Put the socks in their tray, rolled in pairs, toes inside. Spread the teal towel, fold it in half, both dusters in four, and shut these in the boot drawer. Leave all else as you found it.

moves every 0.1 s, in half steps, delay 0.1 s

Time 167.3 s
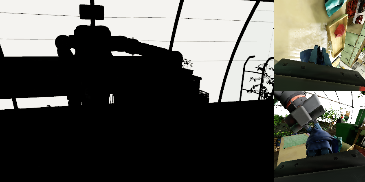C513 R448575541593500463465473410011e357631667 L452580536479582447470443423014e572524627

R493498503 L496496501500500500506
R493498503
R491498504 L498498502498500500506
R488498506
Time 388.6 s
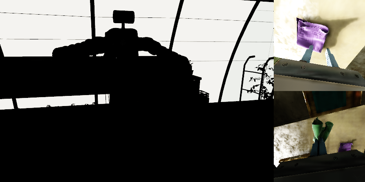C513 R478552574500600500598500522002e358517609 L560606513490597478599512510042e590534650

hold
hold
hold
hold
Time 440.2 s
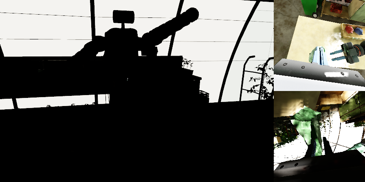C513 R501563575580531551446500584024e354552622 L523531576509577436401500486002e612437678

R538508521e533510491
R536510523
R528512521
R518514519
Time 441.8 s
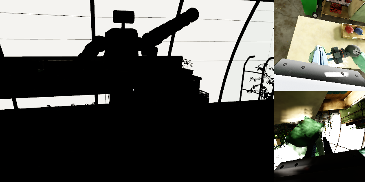C513 R509582580580531551446500584024e361561624 L523531576509577436401500487002e612437678

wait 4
R500496502
hold
hold
R500496502500500500476
hold
hold
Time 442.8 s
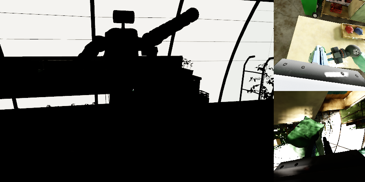C513 R509581580580531551446500584007e360561624 L523531576509577436401500487002e612437678

hold
hold
hold
hold
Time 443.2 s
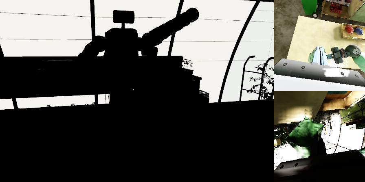C513 R509581580580531551446500584002e360561624 L523531576509577436401500487002e612437678

hold
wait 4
R501492506499512504500 L503496497
R500488510498524510500e470482504 L506494491
R497484514495530511500e461472501 L509492490500498500500
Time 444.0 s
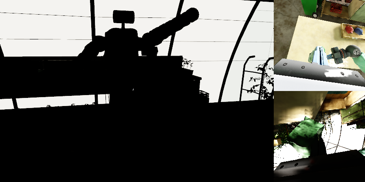C513 R509581580582533547451499587002e356559625 L523531575509577436401500487002e612437678

R497484512495530513500 L509490490
R500488510497530514500 L509494490
R502488509497530514500 L509494488
R500486510497532514500 L511496486500498500500
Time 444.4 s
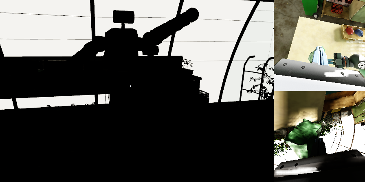C513 R509578582587542527471498596002e347550624 L525530572509577437401500485002e612437678

R500486510497530512500 L511496486
R500486508497530512500e488442483 L509496488
R500486508497530514500e490434479 L509496488498498500500
R500484508497530514500e499438479 L511496488
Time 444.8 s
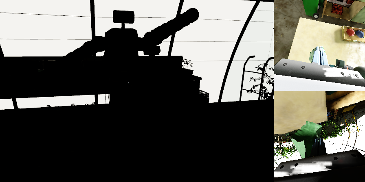C513 R509577583587549509491498600002e343541623 L527530569510577437401500484002e612438678

R500486510497530514500e504454482 L511498486500498500500
R500486510501528513500e509472486 L511498486502500500500
R502488511505528513500 L509498488504500501500
R504488509507528514500 L511498488506498501500
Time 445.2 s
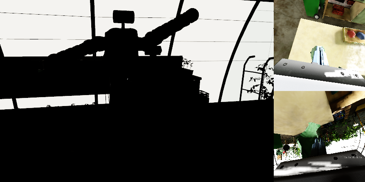C513 R508574585581558489514499599002e342530619 L529530565511577437401500483002e612438677

R506486512505528513500 L511500486506498501500
R508486512505526513500 L511502486504500501500
R511488515507528514500 L511504486504500501500
R511488515507528514500 L511504486504498501500
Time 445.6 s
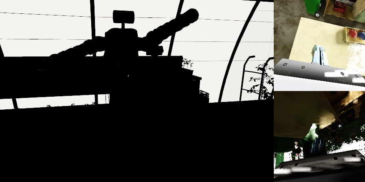C513 R510572587571567477534497594002e347531617 L532531561511580441402500482002e611439676

R511486513505528513500 L511504486506498501500e486510478
R511486513505528515500 L511504486
R511486513507528516500 L511506486506500501500
R514486511507526514500 L514508485506498501500
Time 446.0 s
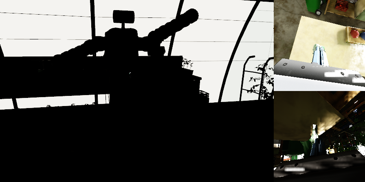C513 R512569589558575467552498585002e356531613 L534533558511582444402500481002e610440674

R516484510507526514500e559488475 L514506483506498501500
R514486509505528513500e561486475 L512506482504500499500
R514484509507526514500 L512506484506500501500
R514484509511524513500 L512508484510498502500
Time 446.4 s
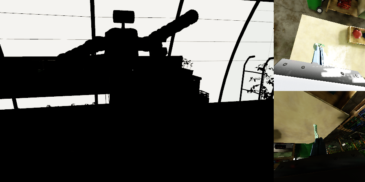C513 R515567591543581461568500573002e368528608 L537535554511584448402500480002e609442672

R517484508516524512500 L510510484514498503500
R519484506516524512500 L510512482516500504500
R523482505518522512500 L513514478518500504500
R526482504518522512500 L513516478518500504500e476532462
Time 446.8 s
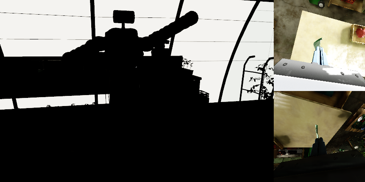C513 R519564592530588463578499562002e377526605 L539537550509589455402500479002e608445670

R526480504518522510500 L513518480518500502500
R523480505516522510500 L513516480516500502500
R523480505516524510500 L511518480516498504500
R524480503518524512500 L510518482518498504500
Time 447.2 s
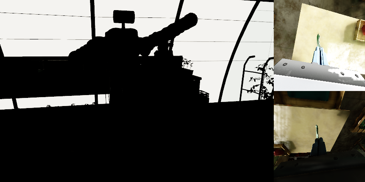C513 R525561592516595472589499547002e393523602 L543542544507595469402500479002e605451663

R522482503518522510500 L510518484518500504500
R522482503517518508500e554490496 L509520486518500504500
R520482501517514506500 L509518488518500502500
R520478501517514506500 L507518489520500503500
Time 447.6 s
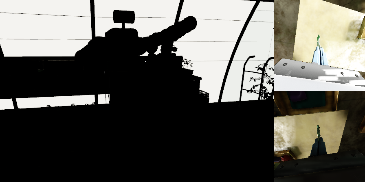C513 R530557592506598483594500533002e403520601 L546547541504598482402500478002e602458658

R520482501518514504500 L506518491519500504500
R521482499518514504500 L508520494519500504500e462546459
R518484500518512504500 L508520494518500504500
R510488500 L503510497512500501500
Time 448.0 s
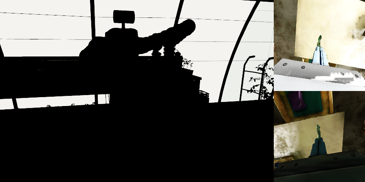C513 R535554592501600496597500524002e411520601 L548552538501600497402500478002e597464653

R502492502504502501500 L500500500
hold
hold
R498498502
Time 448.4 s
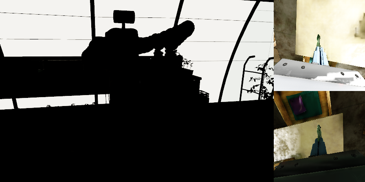C513 R536553592500600500598500522002e412520601 L549553538500600500402500478002e596464652

hold
R498500500
R496500499 L496496501
hold
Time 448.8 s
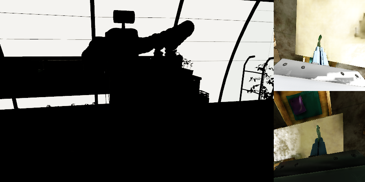C513 R536554592500600500598500522002e412520601 L549553538500600500402500478002e596465652

hold
hold
hold
L498498502
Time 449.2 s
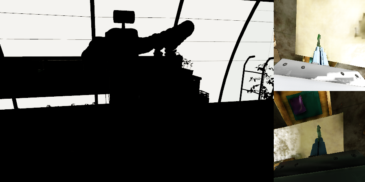C513 R536554592500600500598500522002e412520601 L548553538500600500402500478002e596464652

hold
hold
hold
hold
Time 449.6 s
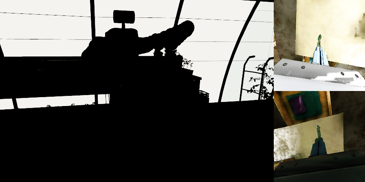C513 R536554592500600500598500522002e412520601 L548553538500600500402500478002e596465652

hold
hold
hold
hold
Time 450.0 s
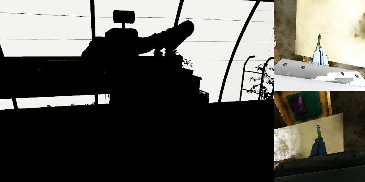C513 R536554592500600500598500522002e412520601 L548553538500600500402500478002e596465652

R493514503501500496500 L494514501501500496500
R487532503502500492500 L488532497502500492500
R482542500502502490500 L482542496502500490500e455536463
R480540498502502490500 L481538496500502490500e457532465
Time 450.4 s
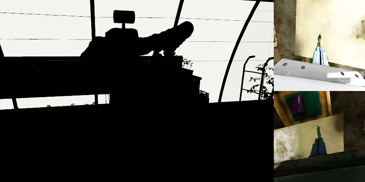C513 R534560592504600501598496522002e408525602 L547559537504600502403504478002e593467649

R478536499502500490500 L478534497500502490500e453530465
R474532498502500490500 L476530499502500490500
R470530497500500490500 L470528497502500490500
R466528494500500490500 L466530494502500490500
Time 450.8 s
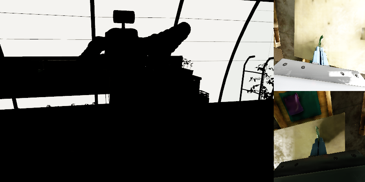C513 R529567591511599502597489522002e399532604 L542567536511599503403511478002e586469645

R461532493502500490500 L461534493502500490500
R461532493502500490500 L459532493500500490500
R457536492502500490500 L456536494500500490500e431544460
R457534492502500490500 L456534494502500490500e428544463
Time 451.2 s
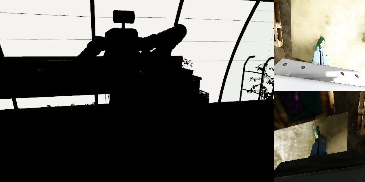C513 R522574589517599503596483522002e391537606 L535574534517598504404517478002e579473641

R456536494502500490500 L456534494502500490500e428548465
R458534495502500490500 L459532493502500490500e435562469
R463532493502500492500e459522517 L463532493500500490500e445572471
R466530494502500492500e463518516 L468532495500500492500
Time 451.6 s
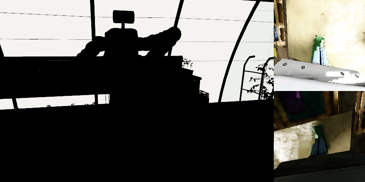C513 R512583587524597505594475521002e376543611 L524582532525597506406525478002e566481634

R468530495501500494500 L470530497501500494500
R468530495501500494500 L470528497502500492500
R468526495502500492500 L468526495502500492500
R468528495502500492500 L468526495502500492500
